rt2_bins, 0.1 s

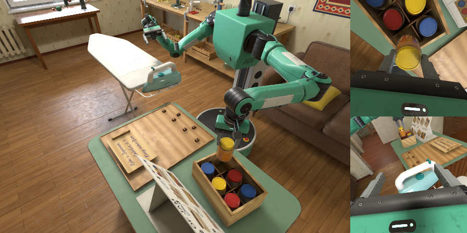R 558 -157 325, 4 96 -28, 99 -7 -10, 110. L 544 654 210, 0 0 -100, 77 -63 0, 55. Base. Camera 916 1042 803, -28 -69 -67, -93 38 -1

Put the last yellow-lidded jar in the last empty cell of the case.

0 128 128 128 128 128 128 0 128 129 124 128 128 128 154 128 128 128
